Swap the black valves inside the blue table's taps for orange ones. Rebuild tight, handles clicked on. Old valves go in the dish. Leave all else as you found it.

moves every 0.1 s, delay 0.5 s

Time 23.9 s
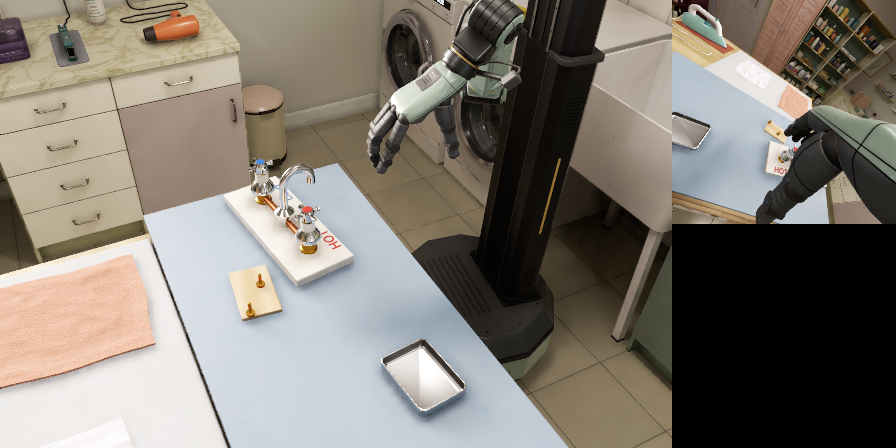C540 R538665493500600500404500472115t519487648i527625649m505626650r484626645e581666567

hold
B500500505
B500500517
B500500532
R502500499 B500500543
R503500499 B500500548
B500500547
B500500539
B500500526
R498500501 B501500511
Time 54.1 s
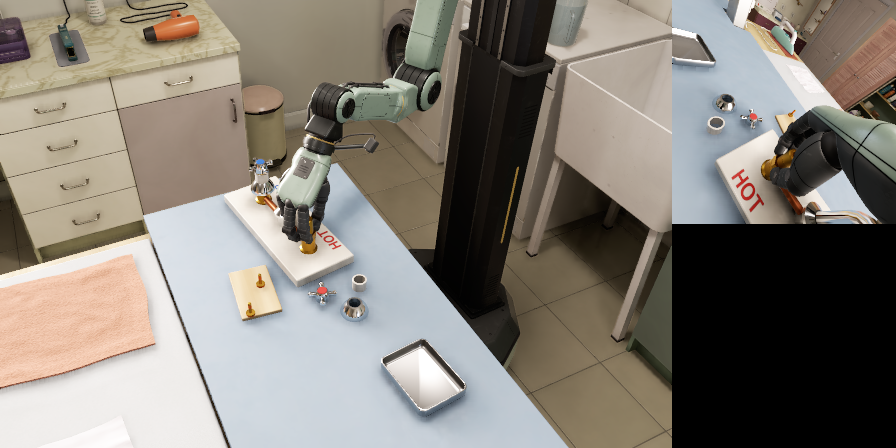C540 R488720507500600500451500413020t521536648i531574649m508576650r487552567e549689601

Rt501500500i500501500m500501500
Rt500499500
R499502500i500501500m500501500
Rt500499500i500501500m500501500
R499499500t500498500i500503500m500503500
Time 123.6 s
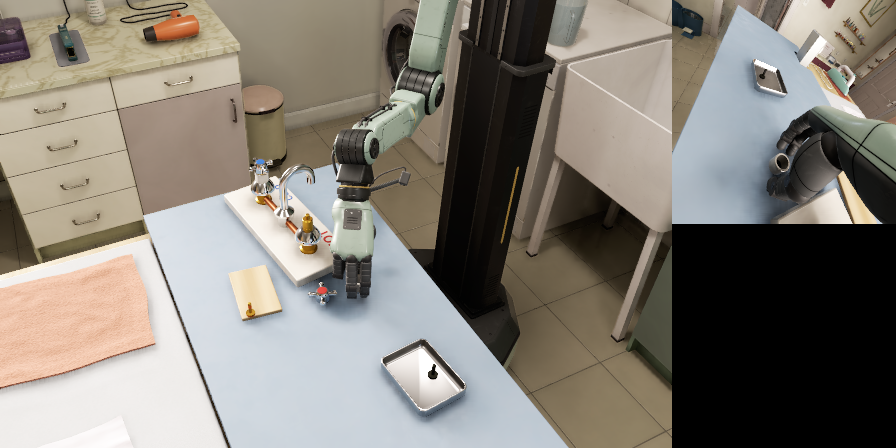C540 R514733485500600500490500401044t520523649i531586650m508586650r487548580e551686592

Rt500506500i500493500m500494500
Rt500506500i500493500m500494500
Rt500501499i499498499m500494499
Rt500505499i499496499m500498499
Rt501512497i499494498m500497498r500500498
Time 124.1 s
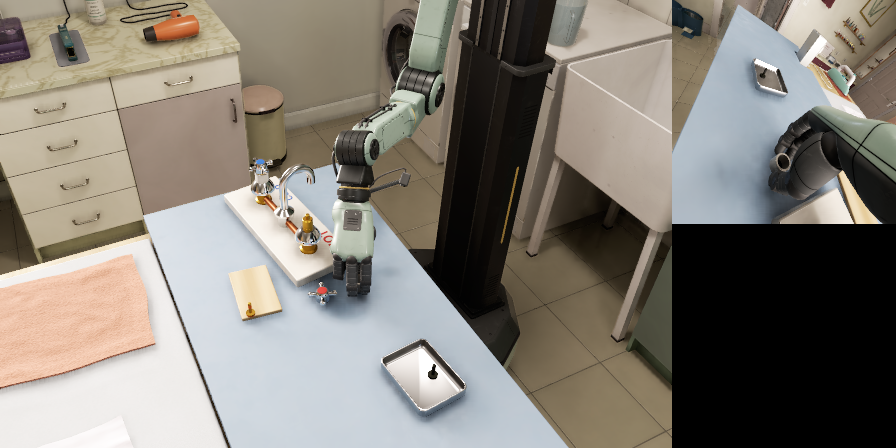C540 R514734485500600500490500401025t520530649i531574651m508576650r487548580e551686592

Rt501518496i499492498m499496498r500500496
Rt501514497i499493498
Rr500500496
Rr500500497
Rr500500497
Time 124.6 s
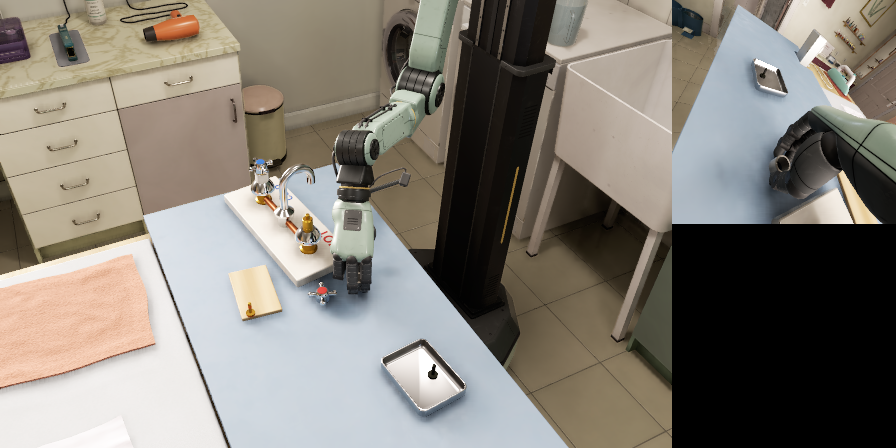C540 R514734485500600500490500401021t519532649i531571651m508573650r487548579e551686592

R500498500t502513497i498492497r500501497
R500491500500502500500
R499482501500505500500m500494497r500501497
R498470503500508500500r500501497
R494460505500510500500t502515496
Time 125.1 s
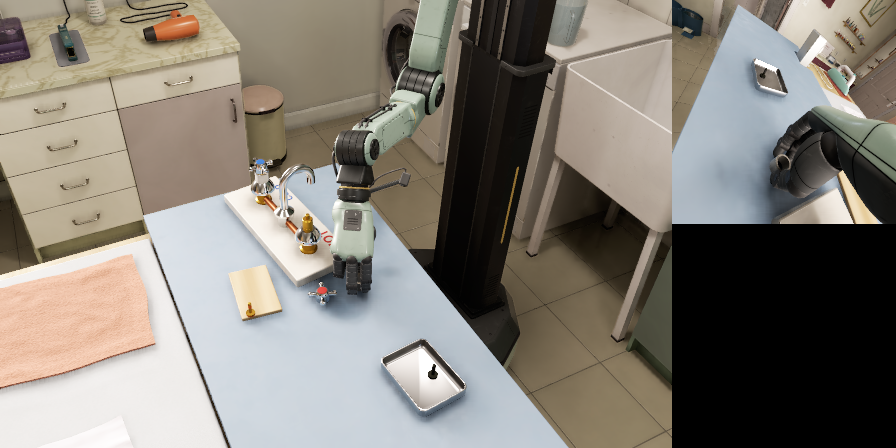C540 R514734485500600500490500401020t519533649i532571651m508573650r487548573e551686592

R488458510500511500500t502517496i498491497r500501498
R482461516501512500500m500494498r500502499
R475468522501512500500
R469475526501512500500i498490497
R467482528501512500500
